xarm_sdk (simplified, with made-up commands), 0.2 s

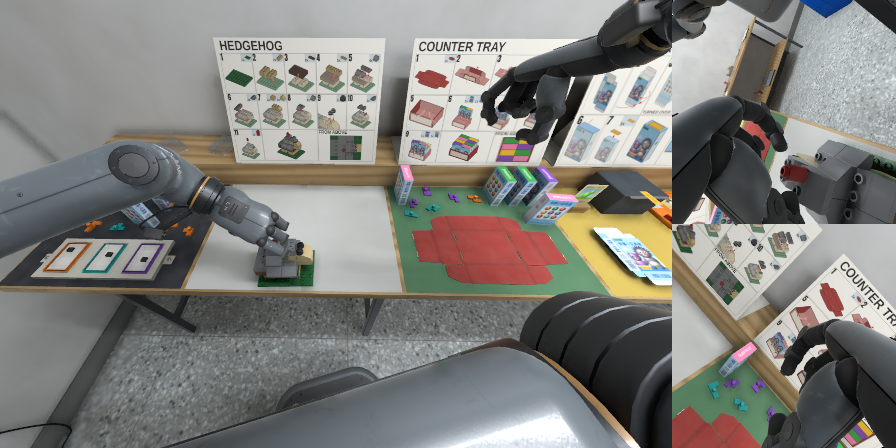R 399 -378 304, -1 -1 -100, 100 1 -1, 23, tips 17 19 108, 26 74 109, 6 44 74, -13 40 66. L 406 34 120, 21 -38 -90, 70 70 -13, 25, tips 16 -18 108, 26 -73 109, 6 -45 68, -13 -40 62. Head -14 51. Camera 124 -18 494, 61 -15 -77, -24 -97 0
right.set_servo_cartesian([399.2, -378.0, 304.0, -179.6, 0.3, 90.6])
right.set_gripper_position(208)
right.move_thumb(17.5, 18.6, 107.6)
right.move_index(26.4, 73.6, 109.4)
right.move_middle(5.6, 43.6, 74.4)
right.move_ring(-13.1, 40.4, 66.4)
left.set_servo_cartesian([405.8, 34.5, 119.7, -171.7, 24.1, 138.7])
left.set_gripper_position(220)
left.move_thumb(16.3, -17.9, 108.3)
left.move_index(26.4, -73.4, 109.4)
left.move_middle(5.6, -45.0, 68.3)
left.move_ring(-13.2, -40.4, 61.7)
head.move(-14.1, 50.7)

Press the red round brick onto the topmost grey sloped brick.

right.set_servo_cartesian([399.1, -378.1, 303.9, -179.7, 0.3, 90.6])
right.set_gripper_position(209)
right.move_thumb(17.7, 18.7, 108.0)
right.move_index(25.8, 73.7, 109.4)
right.move_middle(5.6, 43.4, 74.3)
right.move_ring(-13.3, 40.7, 66.2)
left.set_servo_cartesian([404.9, 34.6, 145.6, -171.7, 24.1, 138.7])
left.set_gripper_position(281)
left.move_thumb(17.3, -13.9, 109.3)
left.move_index(26.3, -79.2, 110.1)
left.move_middle(5.6, -44.0, 73.3)
left.move_ring(-13.3, -40.2, 65.5)
